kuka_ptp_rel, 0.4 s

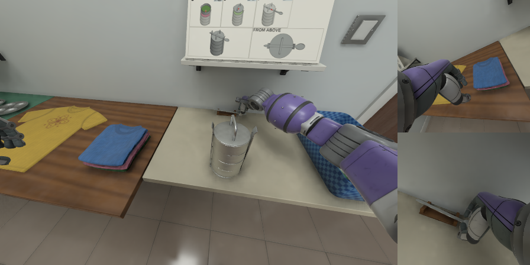R joints 86 53 -54 68 36 -46 60, 699 -436 835, 31 7 -95, 81 -54 22, 8, tips 17 30 107, 18 63 108, 6 43 74, -10 40 66. L joints 77 67 -14 132 67 -93 40, 468 274 1041, 14 -1 -99, -99 9 -14, 24, tips 15 -27 125, 21 -66 125, 4 -66 125, -12 -67 121. Torso joints 355. Base. Head -19 42. Camera 186 -27 1241, 70 -24 -67, -32 -95 0

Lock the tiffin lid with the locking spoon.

R: PTP_REL {A1 1.34, A2 -3.85, A3 -0.30, A4 -7.52, A5 0.64, A6 2.55, A7 -3.00}
R: SET_index({index_x -0.1, index_y 1.1, index_z -0.1})
L: GRIP(23.7)
